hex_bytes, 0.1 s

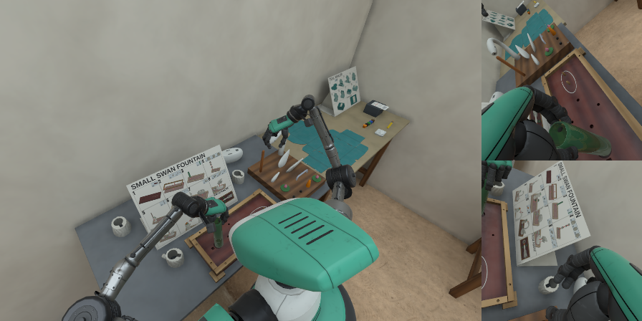R 172 615 780, 1 100 0, -100 1 -4, 31, tips 15 23 125, 23 69 125, 6 70 125, -10 40 66, -21 39 60. L -55 753 479, -1 100 1, -74 0 -67, 26, tips 16 -23 125, 24 -64 125, 6 -64 126, -10 -42 58, -21 -40 53. Base. Camera 889, 3 67 74, 100 -4 0

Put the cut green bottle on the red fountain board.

800800800800800800AC680080080080080080080080080080080080080080080080380380F7F27E2800E18800800800800800800800800800800800800800800800800800800
